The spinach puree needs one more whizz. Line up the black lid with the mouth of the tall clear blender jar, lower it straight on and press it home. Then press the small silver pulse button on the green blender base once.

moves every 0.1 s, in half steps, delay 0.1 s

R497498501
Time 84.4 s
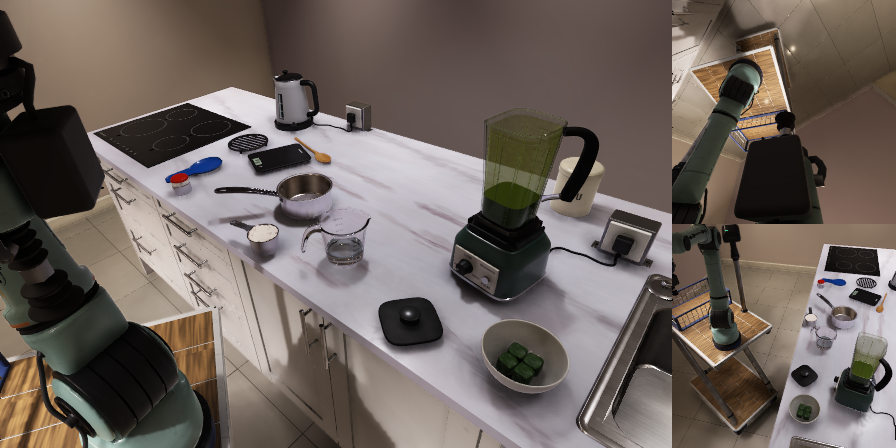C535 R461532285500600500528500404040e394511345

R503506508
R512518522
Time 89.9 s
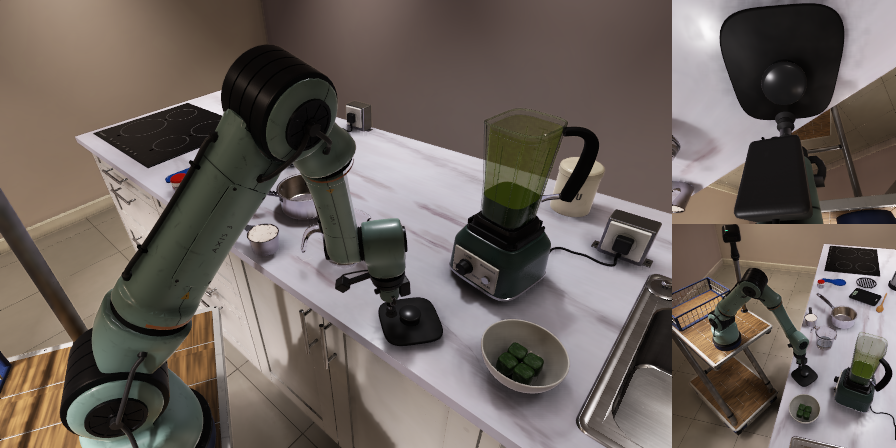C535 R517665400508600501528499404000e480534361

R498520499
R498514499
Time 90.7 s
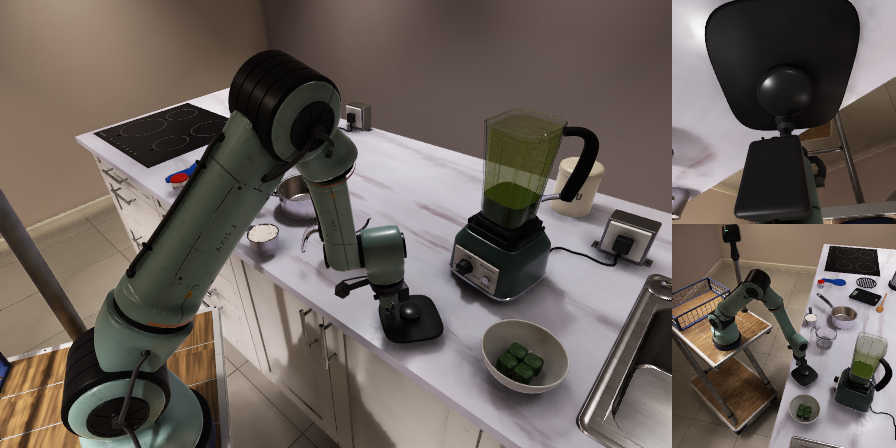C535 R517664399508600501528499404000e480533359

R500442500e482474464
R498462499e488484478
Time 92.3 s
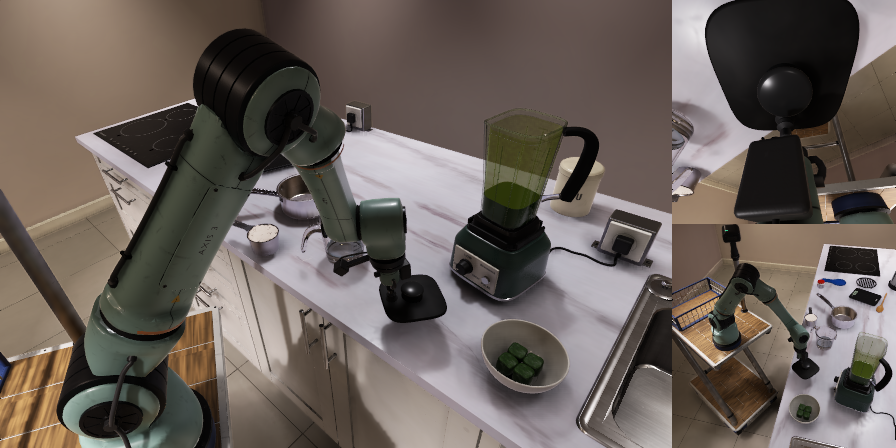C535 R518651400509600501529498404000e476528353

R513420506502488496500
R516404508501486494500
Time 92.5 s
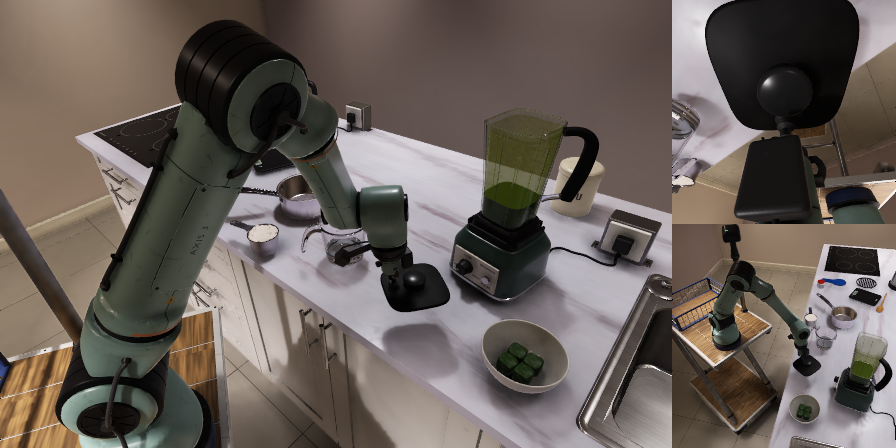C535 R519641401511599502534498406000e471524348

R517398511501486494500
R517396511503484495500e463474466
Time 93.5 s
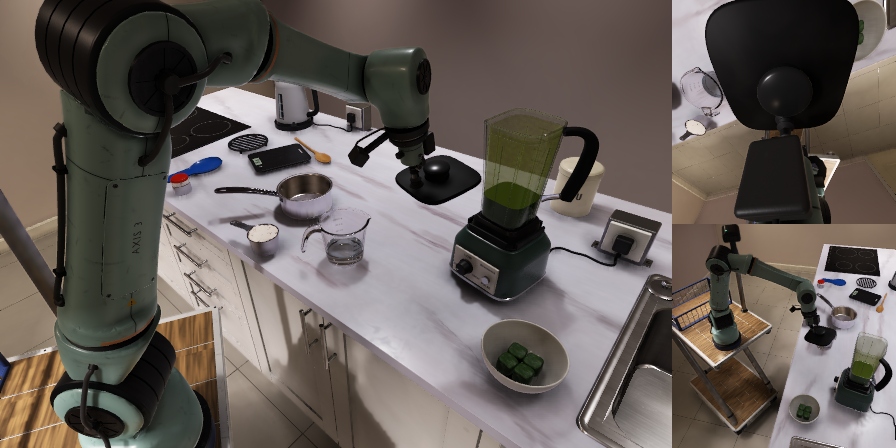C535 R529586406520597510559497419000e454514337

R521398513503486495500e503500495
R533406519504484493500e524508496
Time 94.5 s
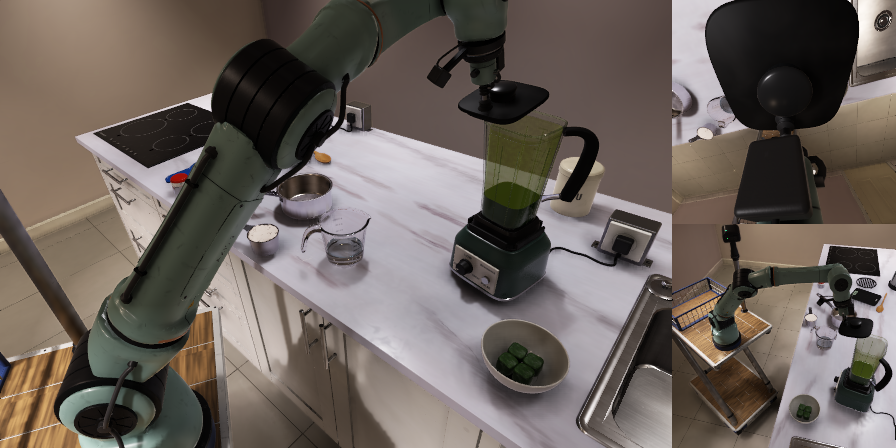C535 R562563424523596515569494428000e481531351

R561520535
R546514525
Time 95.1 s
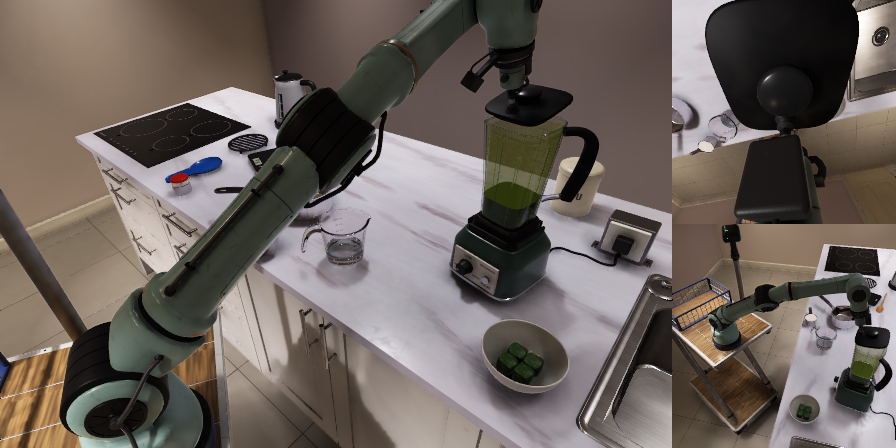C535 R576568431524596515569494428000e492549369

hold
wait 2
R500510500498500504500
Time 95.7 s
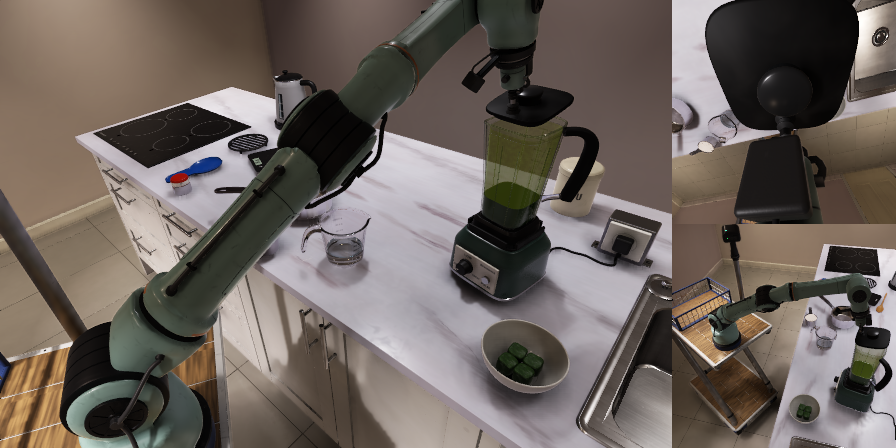C535 R576569431523596514569494428000e492550370

R499518502
R499514502499498502500
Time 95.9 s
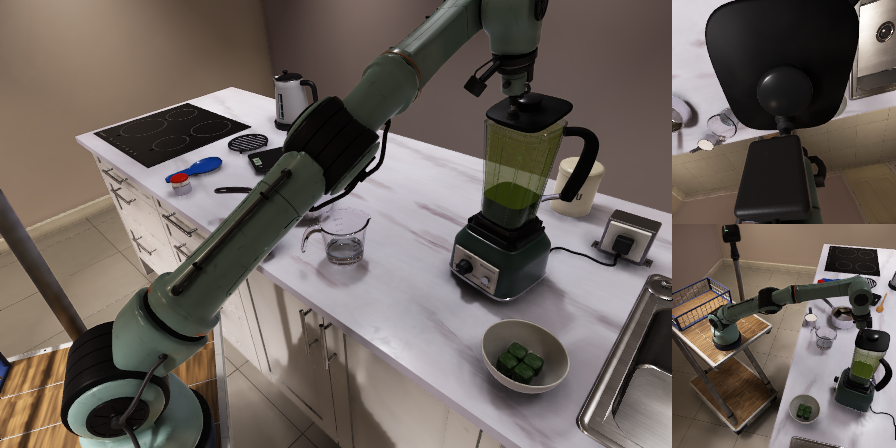C535 R577572431520597513569495428000e493553372

R500510500
R501512503
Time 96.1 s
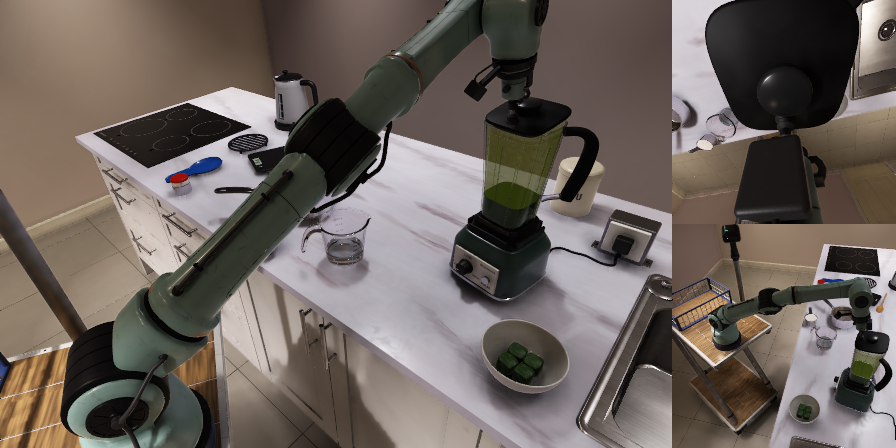C535 R577574431519597513570496429000e494553372

R504520504
R508528506
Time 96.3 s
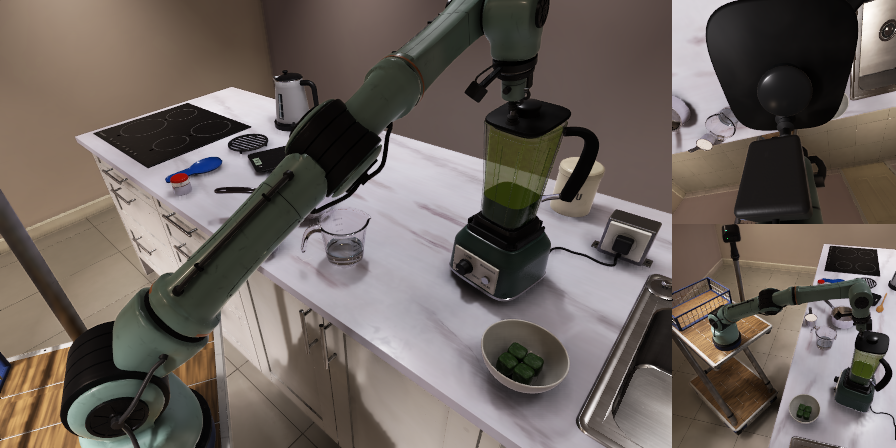C535 R577574432519597513570496429000e494554372

R508532506
hold
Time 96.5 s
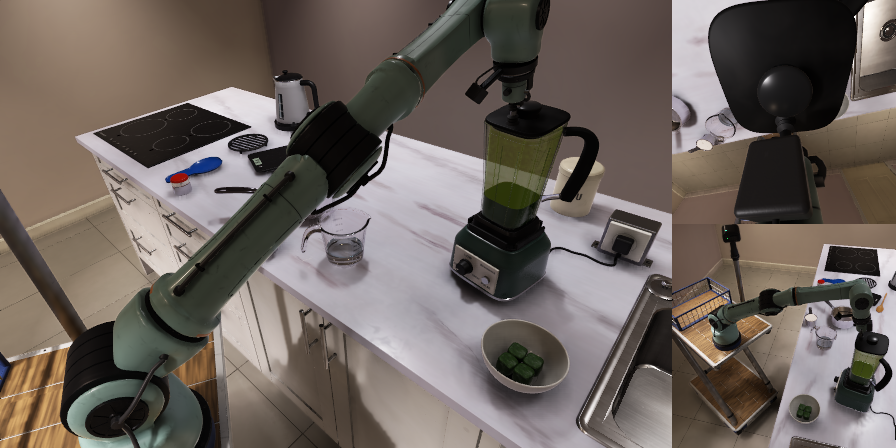C535 R577575432519597513570496429000e494555373

R505522503
hold
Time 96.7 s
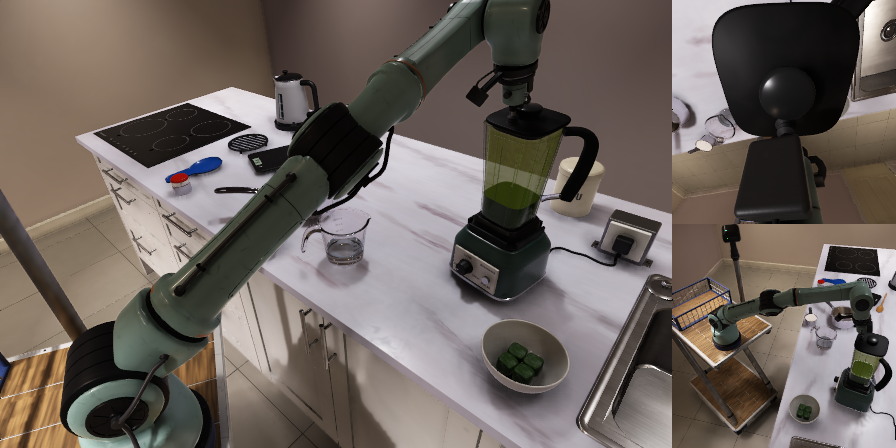C535 R577576432518597513570496429000e494555373

hold
R508528506502500496500e510496476
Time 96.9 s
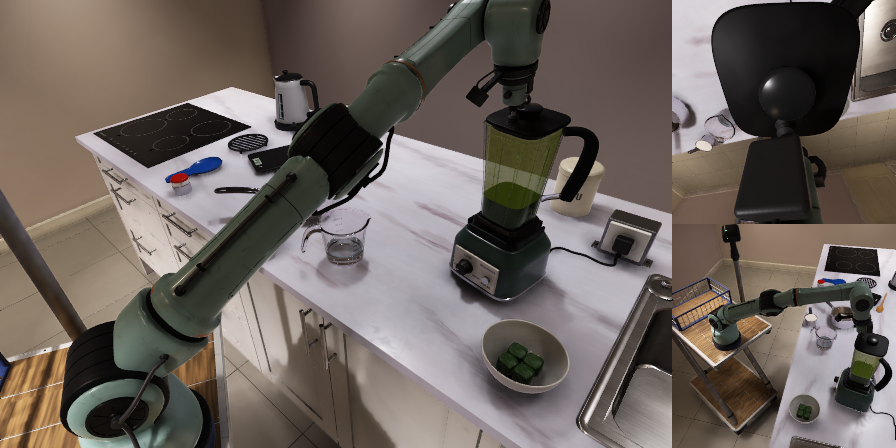C535 R578576432518597513570496429000e495555373

R512536508503500495500
R513544509503500495500
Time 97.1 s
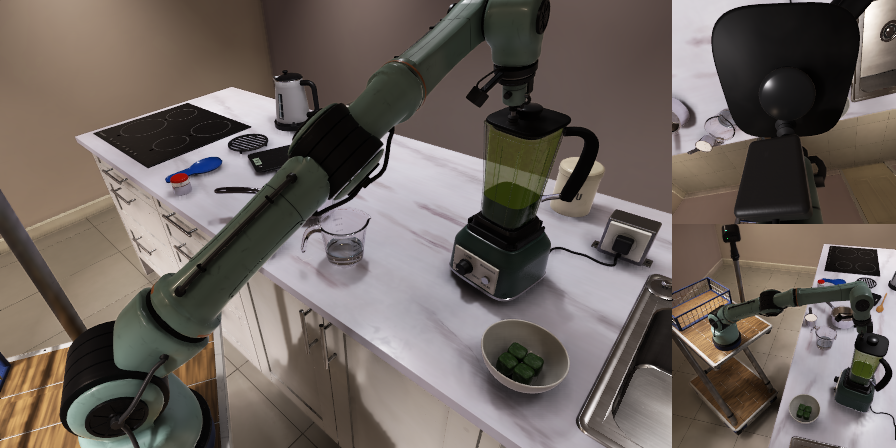C535 R578576432519597513570496429000e495555372

R515550510
R515550510501500498500
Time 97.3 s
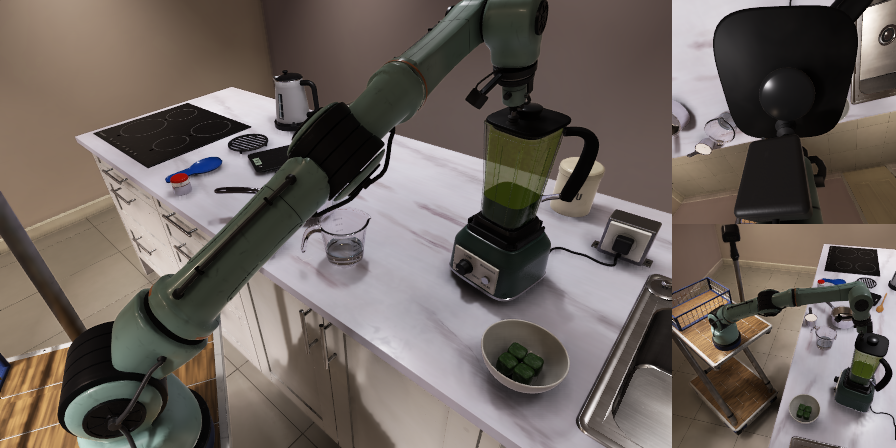C535 R578576432521597514570495429000e495554370

hold
hold
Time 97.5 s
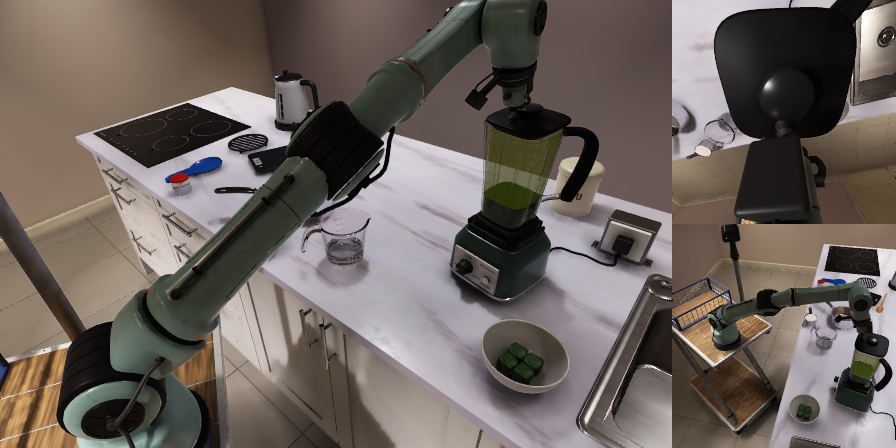C535 R578576432522596515570495428000e495553369

R503530504496500504500
R495512497494500508500
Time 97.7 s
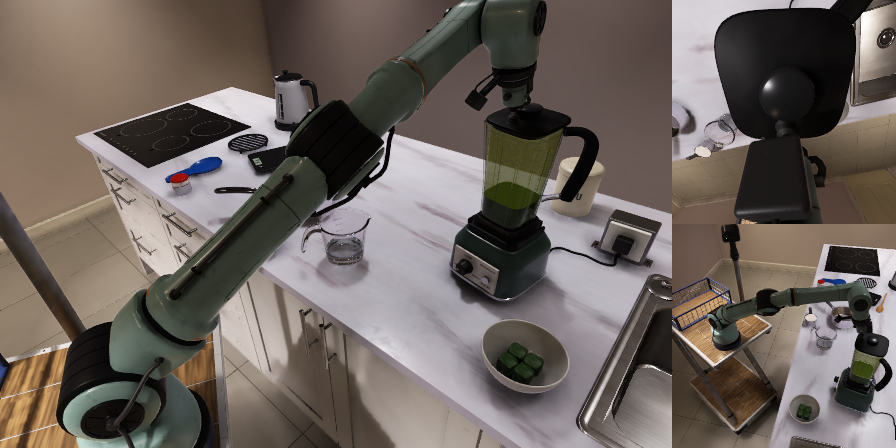C535 R578576432522596515570495428000e495554370

R495500497
R497494501
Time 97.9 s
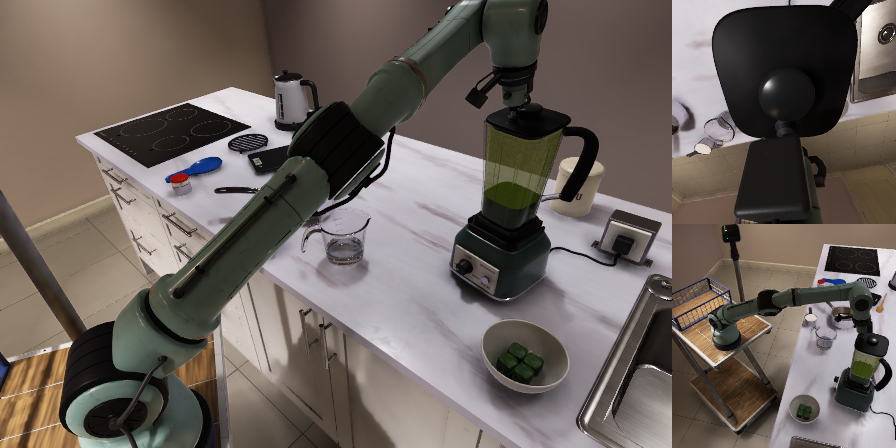C535 R578576432519597512570495429000e495554371

R499494502
R498494499
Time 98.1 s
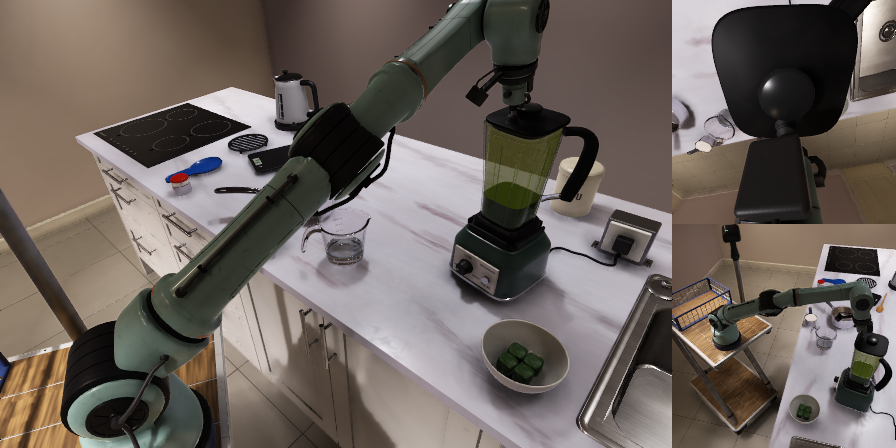C535 R578576432519597512570495429000e495555373

R498494499501500498500
hold
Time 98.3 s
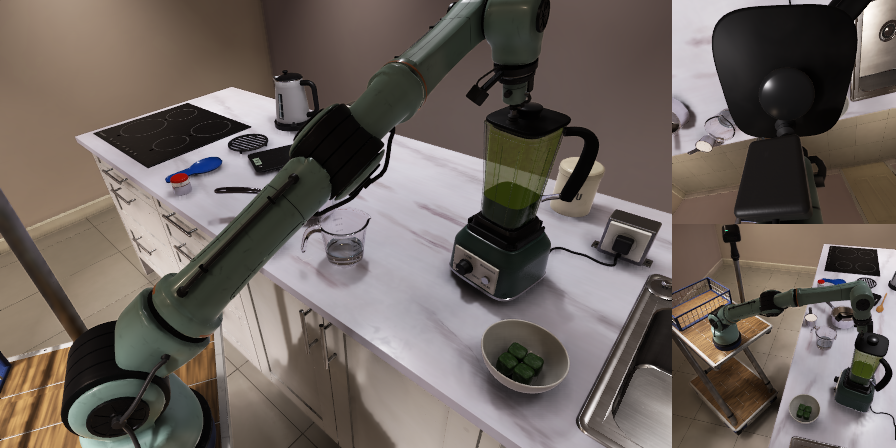C535 R578576432519597512570495429000e495555373

hold
R496494498
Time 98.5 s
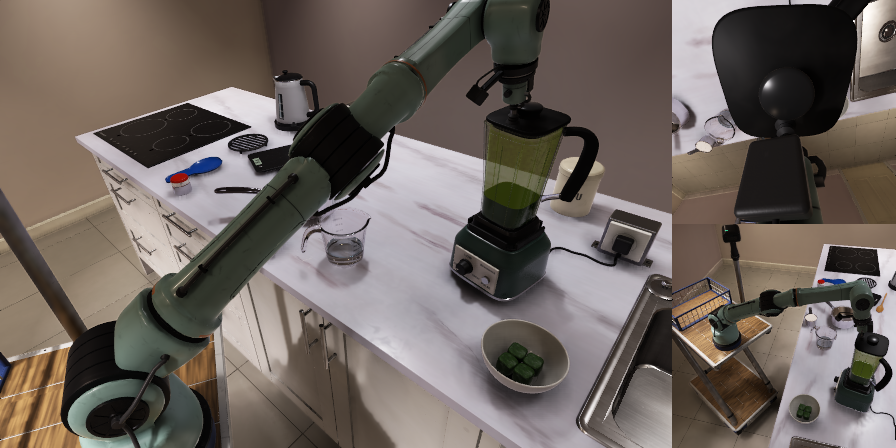C535 R578575432519597512570495429000e495555372

R495490497
hold
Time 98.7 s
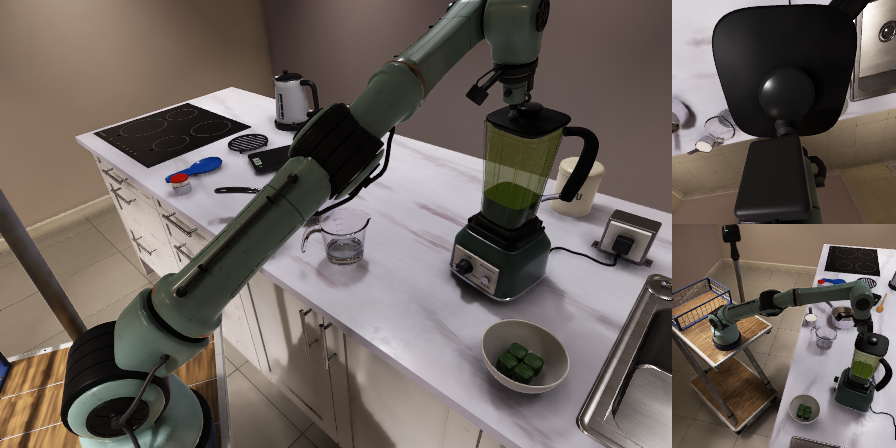C535 R578575432519597512570495429000e495555372

hold
hold
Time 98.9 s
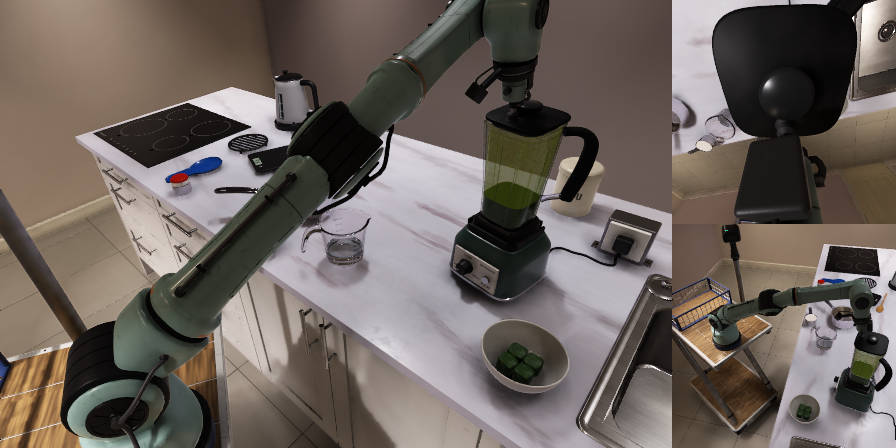C535 R577574432519597512570495429000e494554372

R500490500502498496500
R500480500504494493500
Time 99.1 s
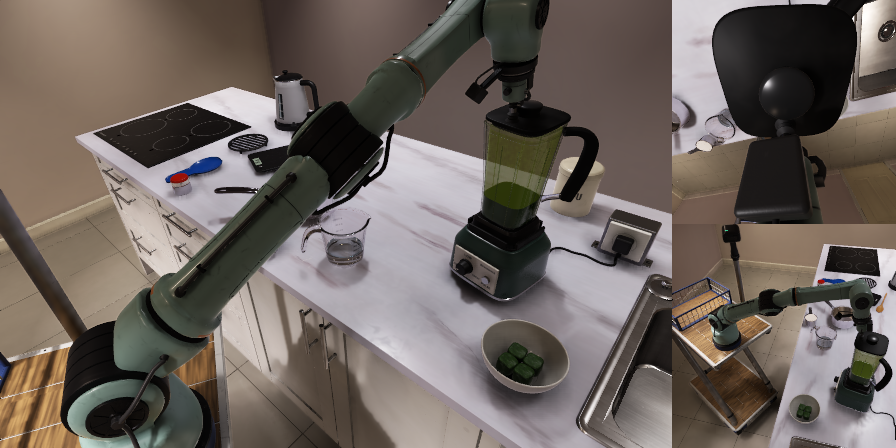C535 R577574432519597512570495429000e494554372

R499478502505496494500
R499482502504498496500
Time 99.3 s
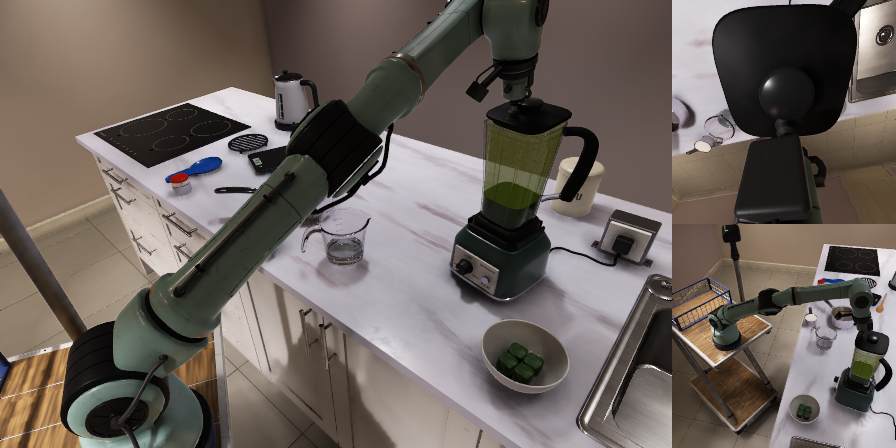C535 R577573432521597514571494430000e494553371

R500496500501500498500
R498508499499500502500
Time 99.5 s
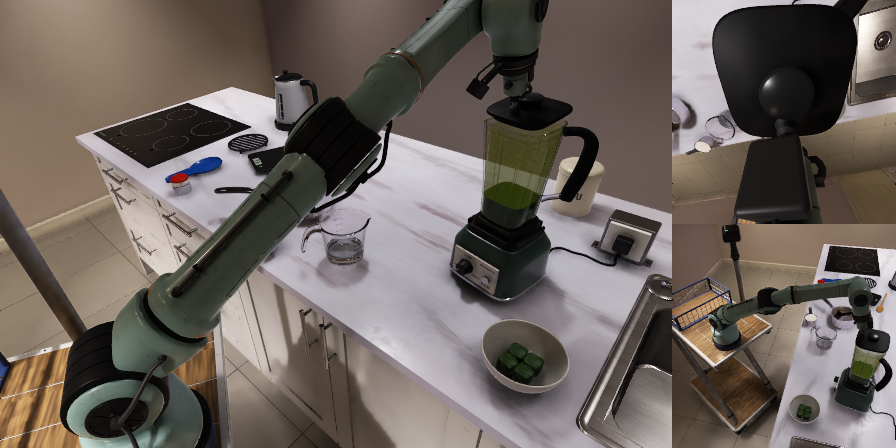C535 R578571432523596516572495430000e493552370

R500516500498500504500
R500516500496500503500
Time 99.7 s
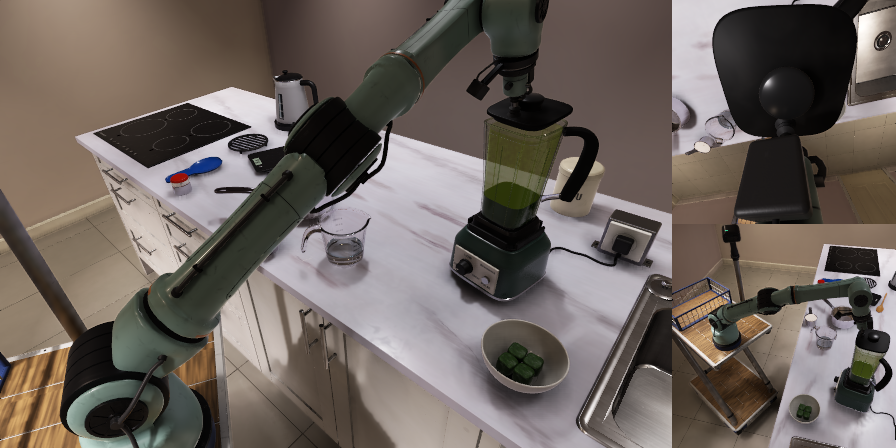C535 R578573432521597515572495430000e494553371

R497514501496500503500
R497512501
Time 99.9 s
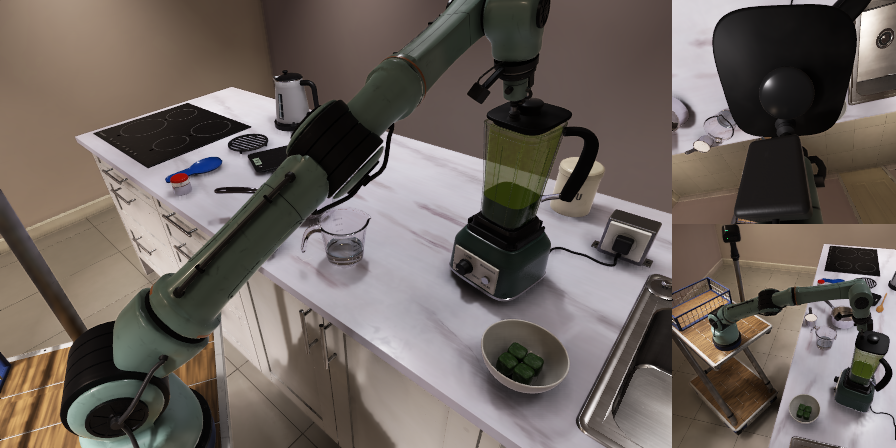C535 R578574432520597514572495430000e494554371

hold
hold
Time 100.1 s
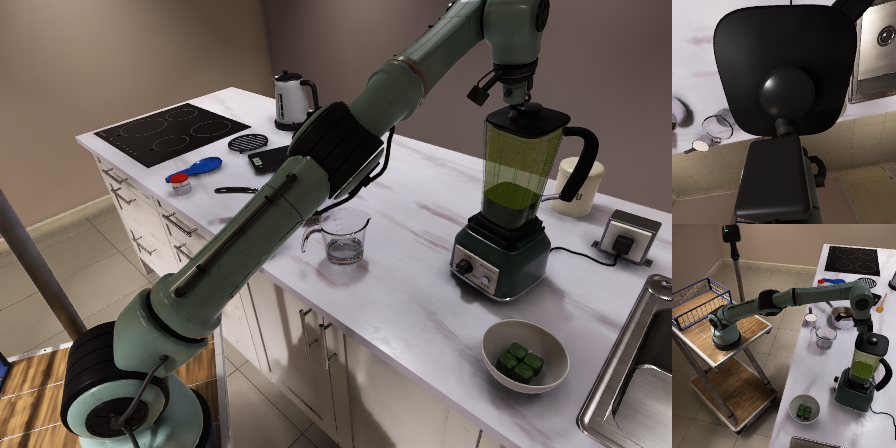C535 R578575432520597513572495430000e495554371

R500502500500500500500
hold
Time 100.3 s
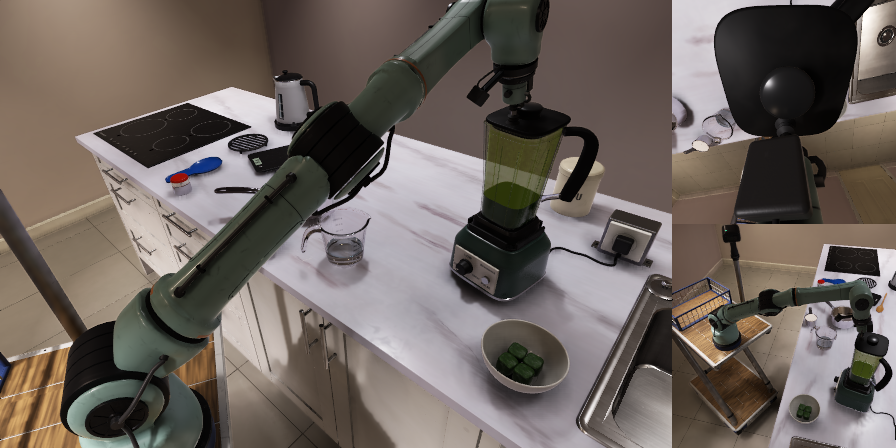C535 R578575432520597513572495430000e495554371

hold
R499502502500500500530
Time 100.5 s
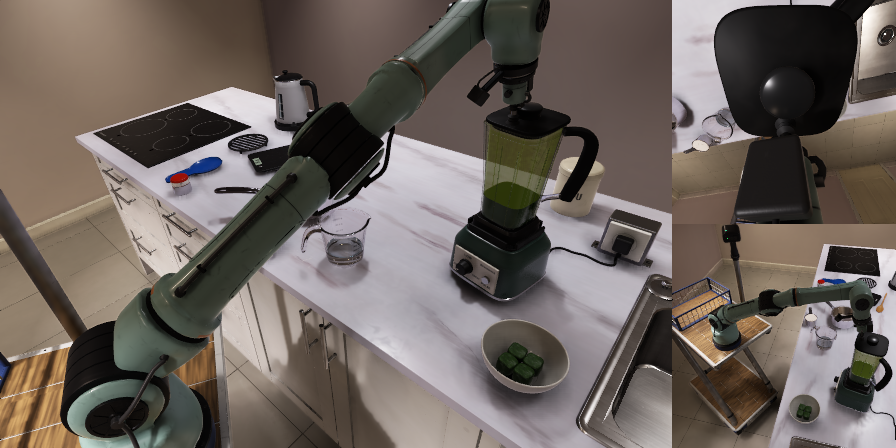C535 R578575432519597513572495430000e495554372

hold
hold
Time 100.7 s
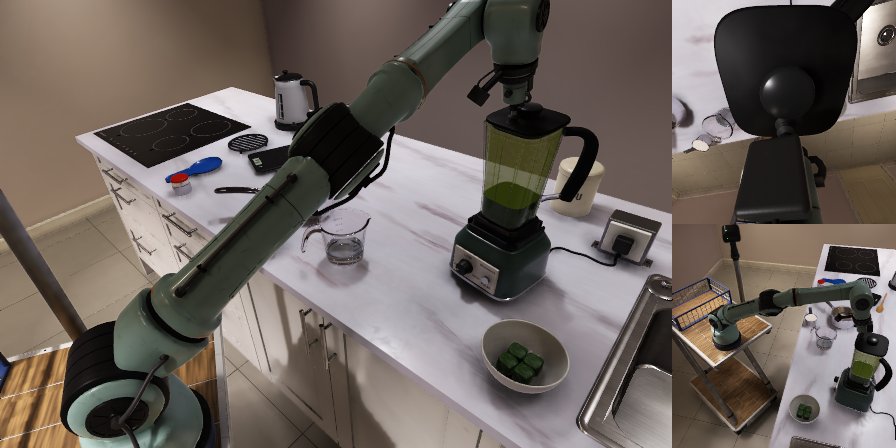C535 R578575432519597513572495430000e495555372

hold
R498500499
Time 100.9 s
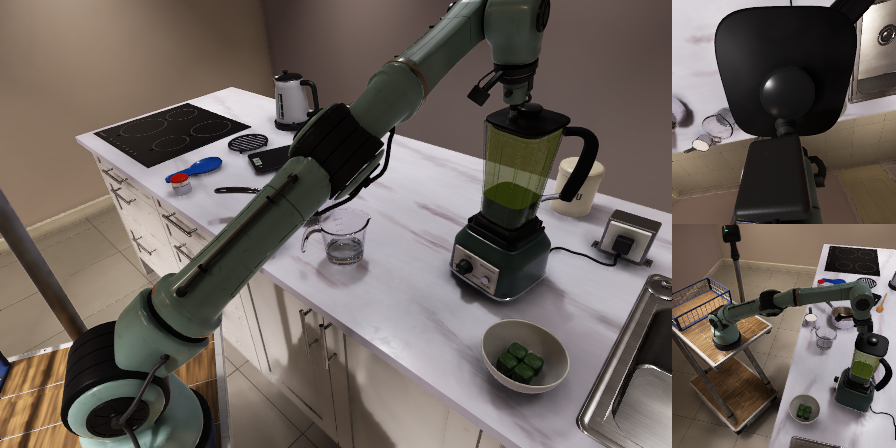C535 R578576432519597513572495430040e495555372

R498498499
R496494498503500499500
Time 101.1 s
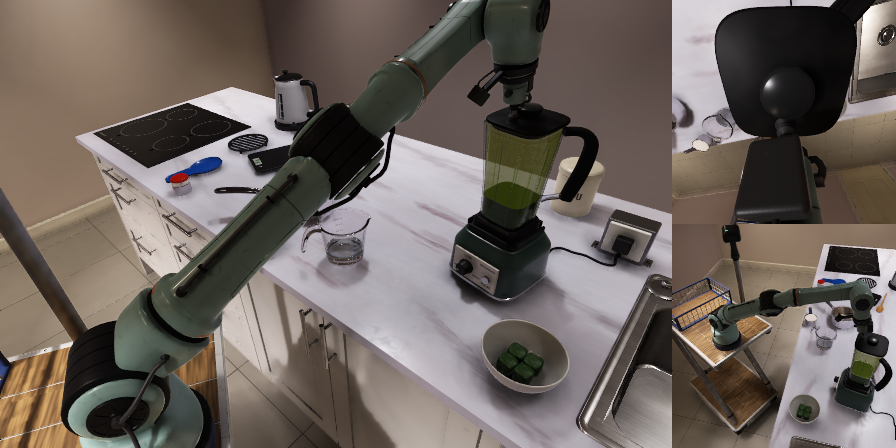C535 R578575432519597513572495430040e495555372

R495484497504500497500
R493472496504500493500
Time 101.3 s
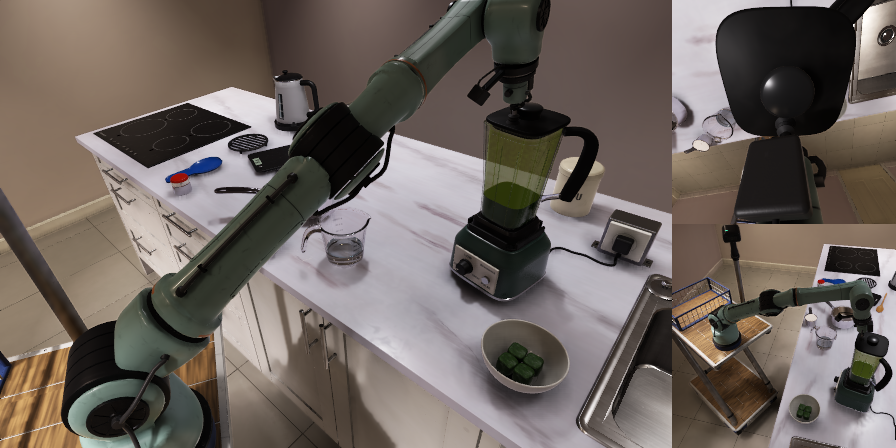C535 R578575432519597513572495430040e494554371

R496460498508500488500
R502450501513500484500
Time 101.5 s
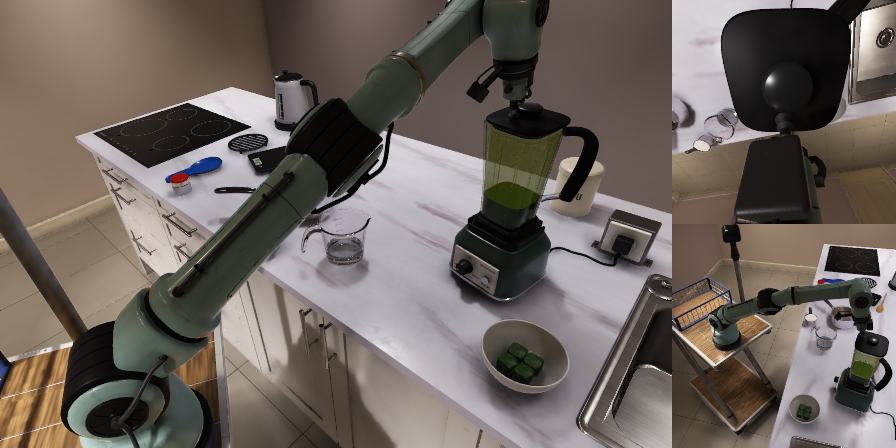C535 R577571432523596515571494430040e493550368

R518460513513500478500
R533476523514500476500
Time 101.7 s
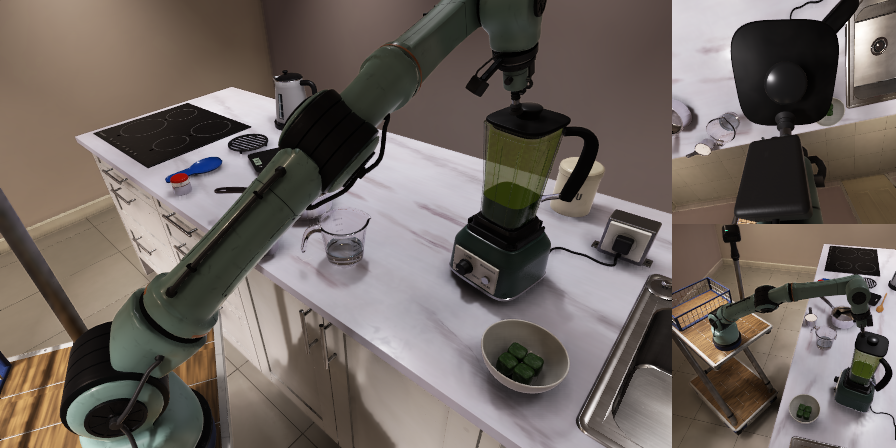C535 R578567432527594519571494430040e492548367

R534488522513500482500
R524496514509500487500
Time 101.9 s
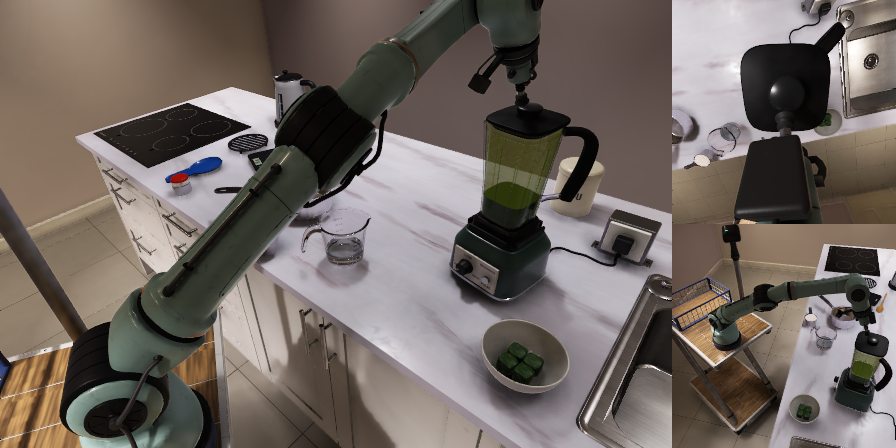C535 R583565435537589525570491429040e492549368

R513498509504500491500
R506498505503500495500
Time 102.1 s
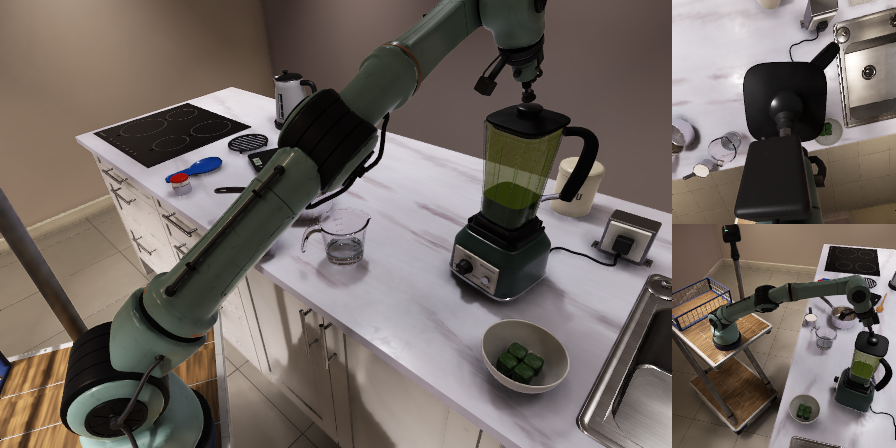C535 R585565436540588527570490429040e492549368

hold
hold
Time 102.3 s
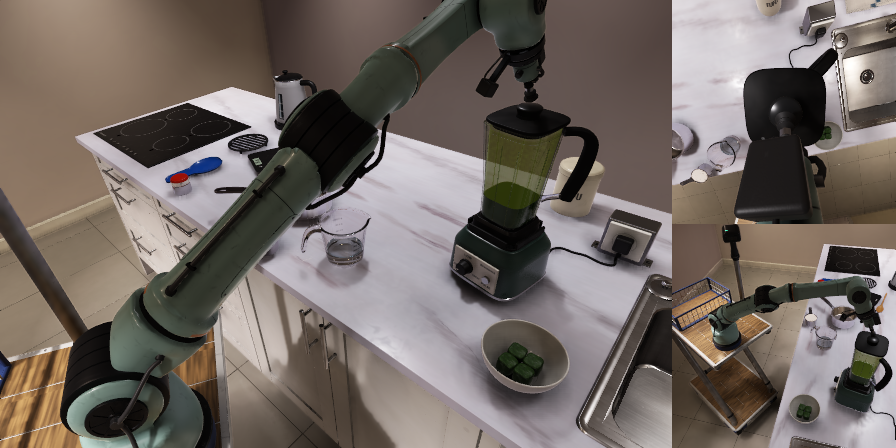C535 R586565437542586528570489429040e492549368

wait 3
R496496498
hold
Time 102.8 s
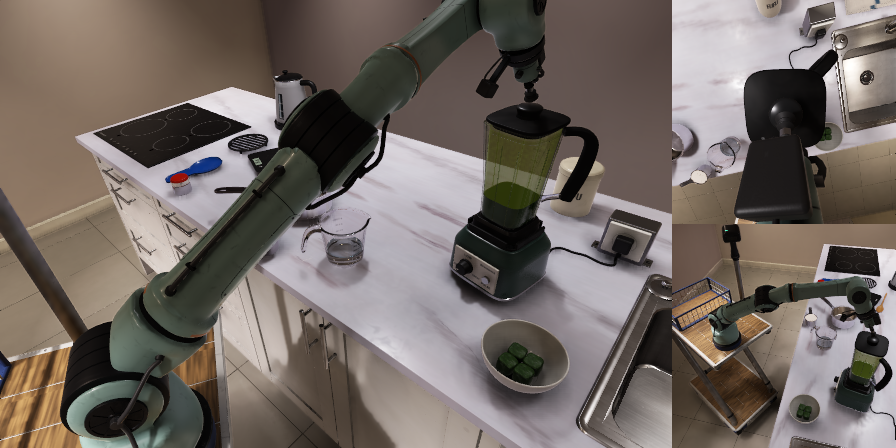C535 R586564437542586528570489429040e492549368

hold
hold
R502508501
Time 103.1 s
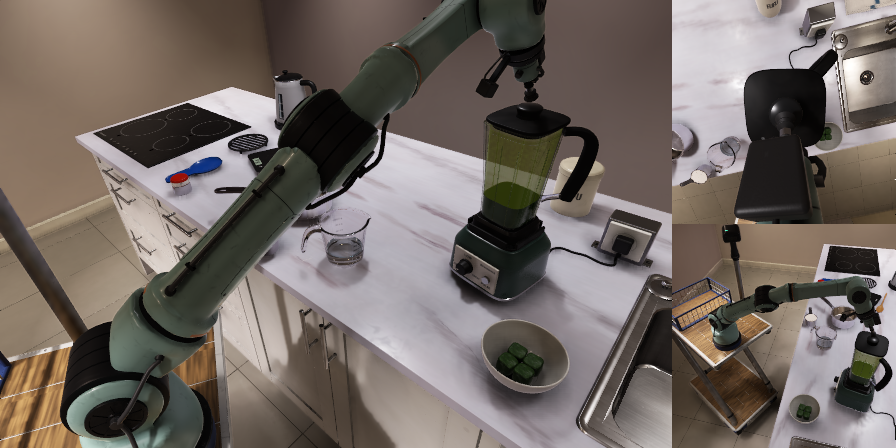C535 R586564437542586528570489429040e492549368

R507516504
R508518506
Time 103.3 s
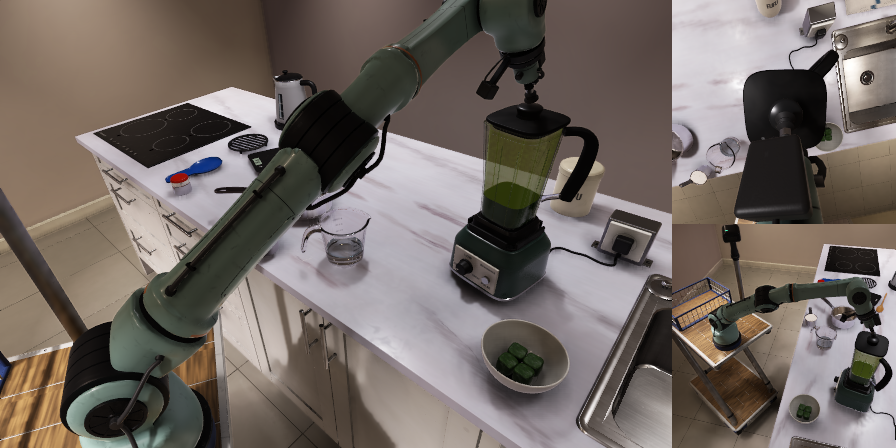C535 R586566437542586528570489429040e492549368

R506516505
R506518505
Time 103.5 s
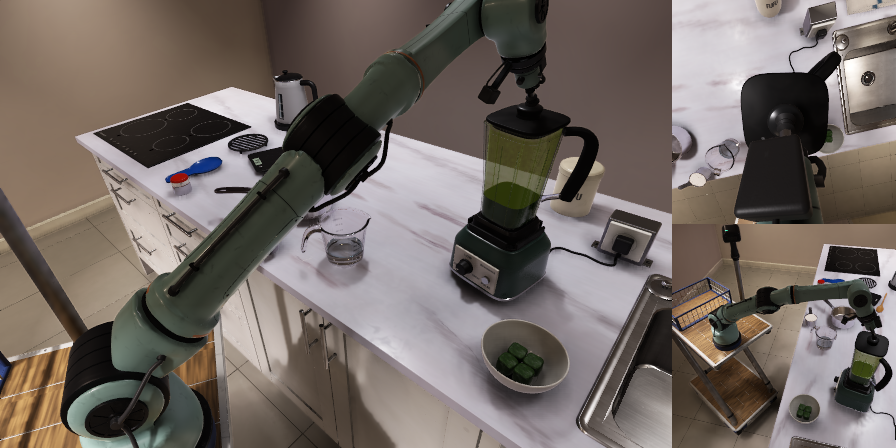C535 R587568438542586528570489429040e493551369

R509522504e513514496
R509528504e513512493
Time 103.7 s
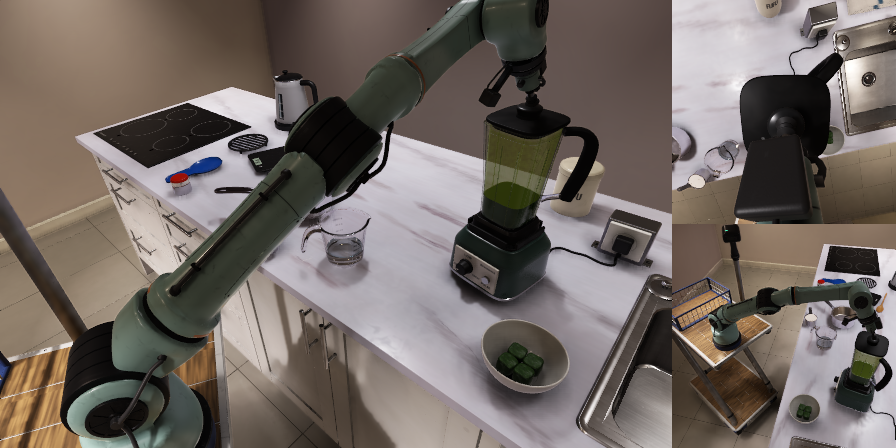C535 R588569439542586528570489429040e494553369

R511540505
R510546507
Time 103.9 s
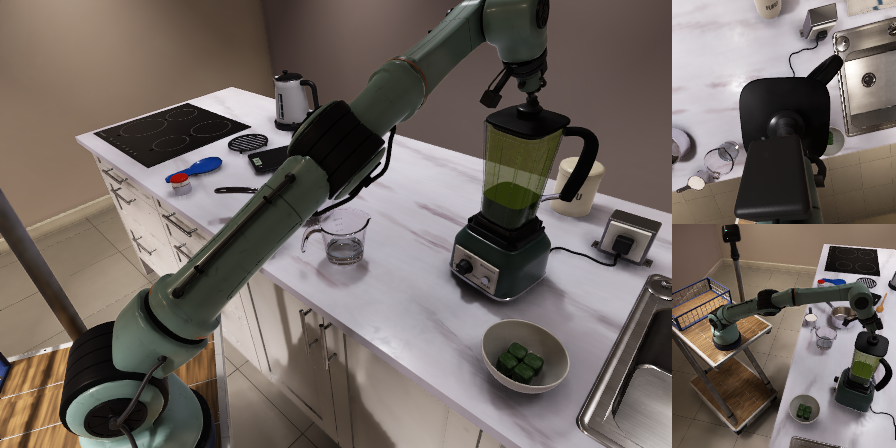C535 R589570439542586528570489429040e495553370

R512554508
R512556508
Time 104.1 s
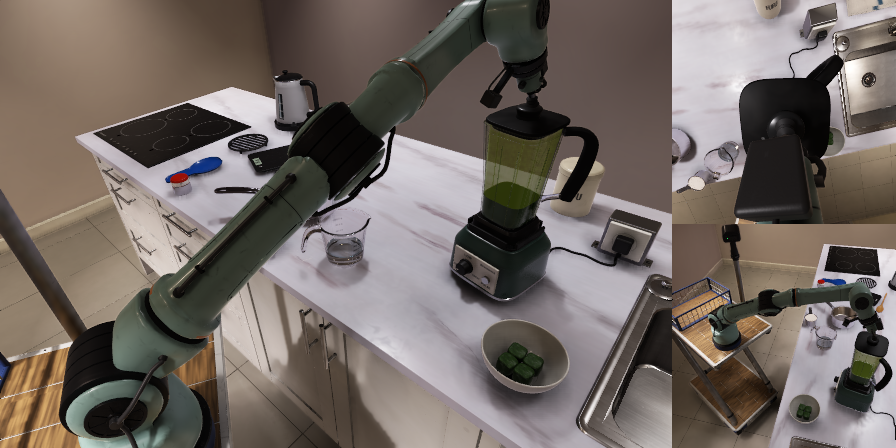C535 R589570439542586528569489429040e495554371

hold
hold
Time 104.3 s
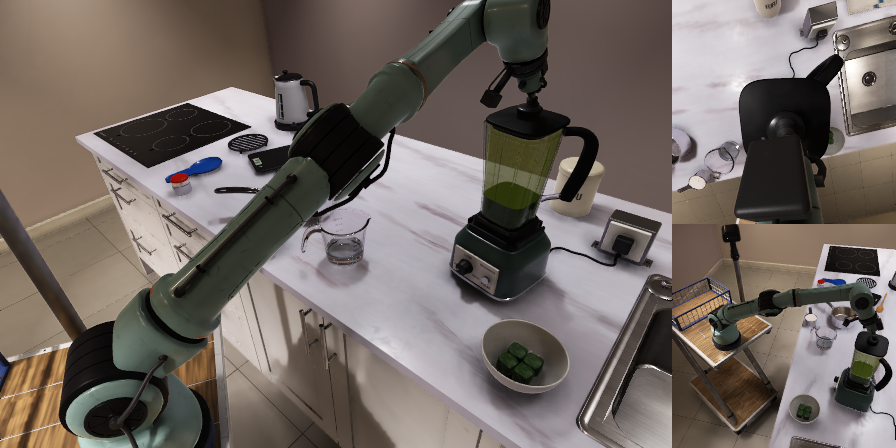C535 R589570439542587528569489429040e495555372

R508538506
R503522504
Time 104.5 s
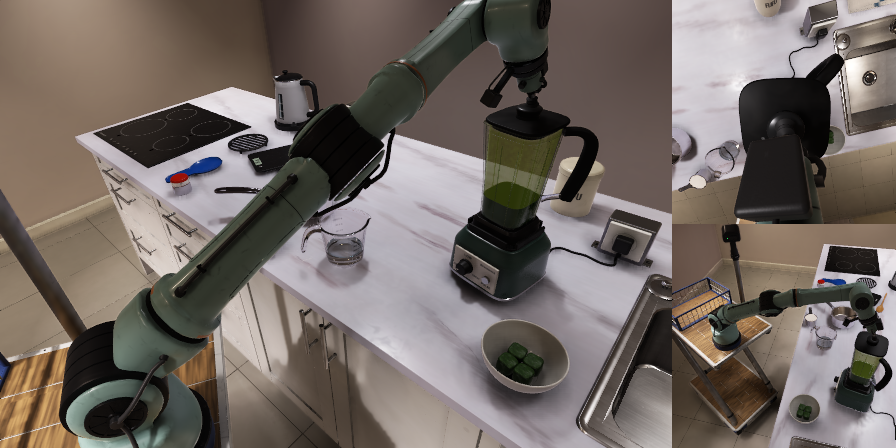C535 R589570439541587527569490429040e495555372

R498504499502498496500
R491486496
